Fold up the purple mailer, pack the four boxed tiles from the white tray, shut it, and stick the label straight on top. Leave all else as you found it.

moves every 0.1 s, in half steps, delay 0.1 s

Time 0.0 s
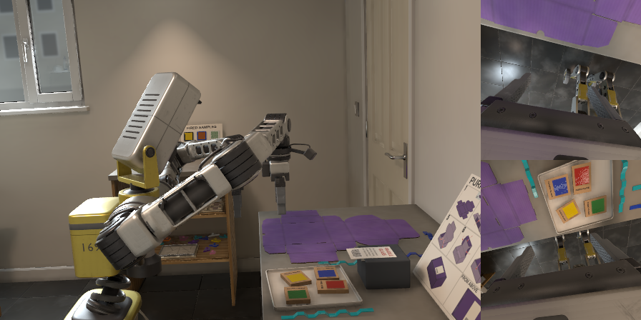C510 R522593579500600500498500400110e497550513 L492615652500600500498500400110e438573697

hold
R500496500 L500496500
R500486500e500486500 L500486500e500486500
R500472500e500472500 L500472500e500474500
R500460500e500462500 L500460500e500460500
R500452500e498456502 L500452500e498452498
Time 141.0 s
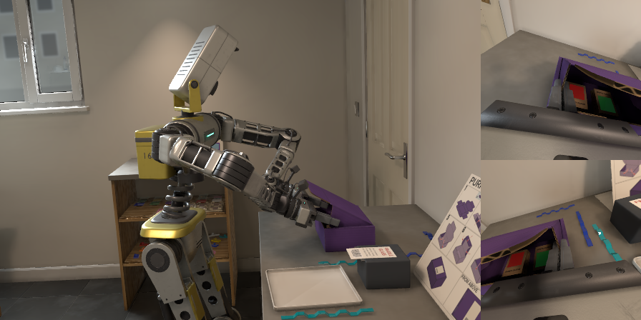C510 R569619624593537499498502400002e493564566 L568620675593538501502497400002e542572737

hold
R500500500500500500500
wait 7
R500500500500500500520 L500500498500500498520
R498502500
R498504500 L498500500
R498502500502500502500
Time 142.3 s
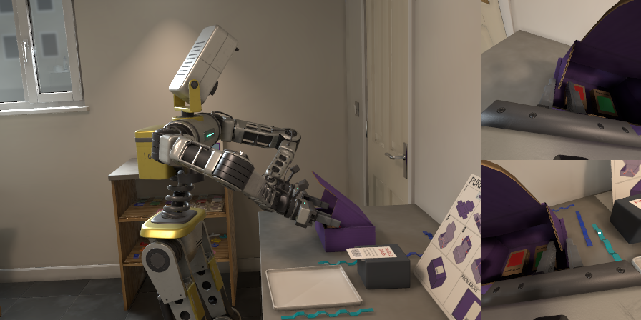C510 R568620624593537499498502400022e493564566 L568620675593537501502497400022e542572736

R498500500
R490496499500500514500 L490496501500500514500
R478490499500500532540 L476488501501500534500
R474478485494494547540 L480480515498512543500
R477468467483484553540e482388486 L495476537491530538500
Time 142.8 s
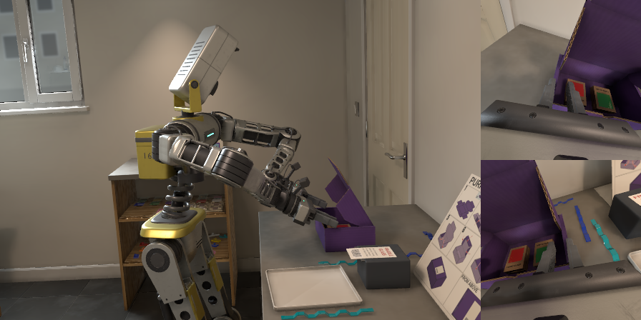C510 R565618623586552500498502400043e492555564 L565618675586552500502497400022e542568743

R484460456479478551517e477382493 L509476549484542530540
R488458455478478549500e475410497 L516480544485546522540
R491454461480476545500e480444501 L521484534488548516540
R495444480477466537500e488458504 L525490519491552505540
R498434500476454531500 L525496509491558495539
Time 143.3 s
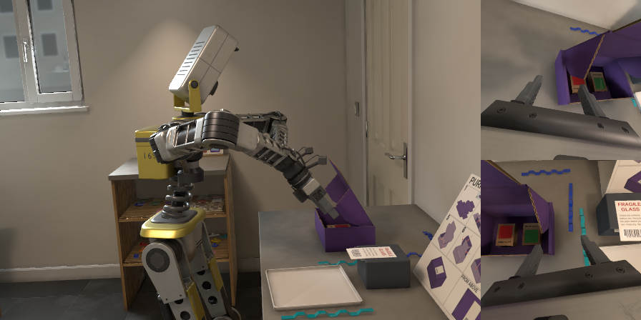C510 R562607613556583501522486403075e486534562 L568613686565567463465483408085e527556777

R500430516475446527500 L525502505493560493500
R501434522477448523500 L523502503493558493500
R501450520482456518500 L520500499493548493500
R502460516486466514500 L516500496493538495500
R502464516487470512500 L515498494495532493500
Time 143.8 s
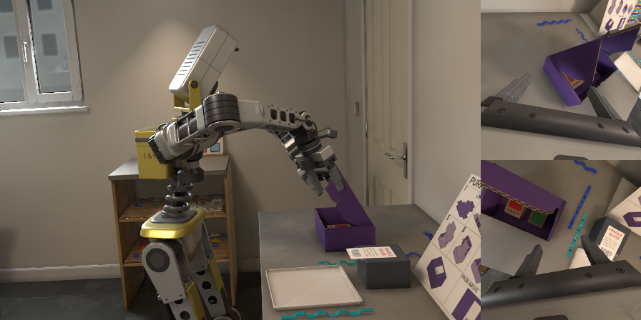C510 R562590617536593503564478426075e489526569 L574613687542560432425481437110e523546781

R502470516489474510500 L516494500495526493500e524434456
R502478514493480507500 L510498503497520496500e513472476
R502482514495486505500 L504504501500518500500e505498493
R502484514495488505500 L504504501500516500500
R502486514494488503500 L504502499498514500500
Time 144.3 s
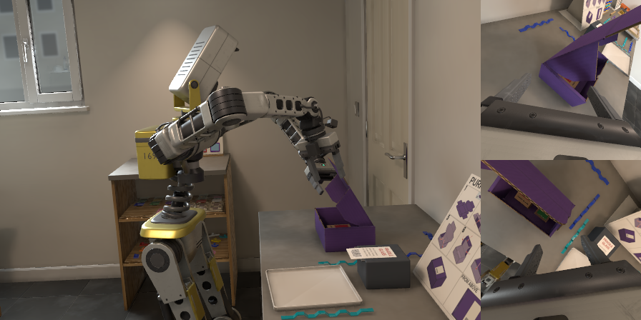C510 R562583621528596502578478442075e493523573 L577613687529556423412483455110e527538775

R504486514494488503500 L506502499498514498500
R504484514495488505500 L506502501500514498500e506512497
R504484514497488504500 L506500501500514498500
R507480525494484503500 L508500501497520496500
R520470562492474499500e529480553 L516500496493536495500e519530479
